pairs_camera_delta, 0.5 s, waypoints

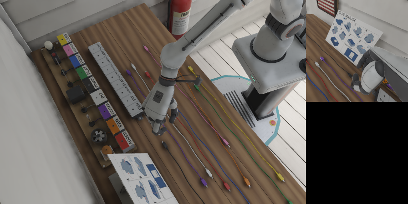R 60 98 1051, 23 61 76, -63 69 -36, 12, tips 24 42 155, 25 90 157, 9 62 106, -14 57 94, -30 56 85. Base. Camera 1119, 0 -46 -89

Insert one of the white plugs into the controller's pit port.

position x=+60 y=+52 z=-4 rotation rx=-2.9 ry=+4.7 rz=+3.9 grip=-10 thumb thumb_x=+0 thumb_y=+6 thumb_z=-1 index index_x=+1 index_y=-6 index_z=-2 middle middle_x=+0 middle_y=+0 middle_z=-3 ring ring_x=+0 ring_y=+0 ring_z=-3 little little_x=+0 little_y=+0 little_z=-3 | base forward=+0 left=-1 turn_left=+0.0
